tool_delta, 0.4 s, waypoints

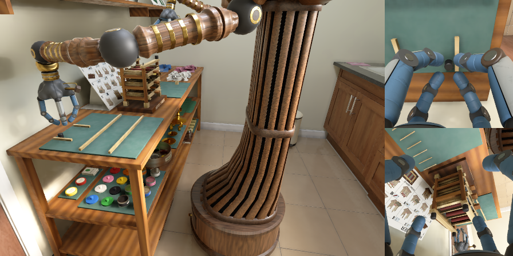R -171 124 1630, -14 97 -22, 18 -19 -97, 140, tips 0 -80 179, 79 0 179, 0 79 179, -79 0 179. L -559 402 895, 1 100 0, 55 0 -84, 29, tips 0 24 178, 25 0 179, 0 -25 179, -24 0 179. Base. Camera 1302, 0 44 90, 100 0 0

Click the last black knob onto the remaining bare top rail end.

R500500500500500500501t500500500i500500500m500500500r500500500 L499499510500499500499t500500500i499500499m499501499r501500499 B501500500
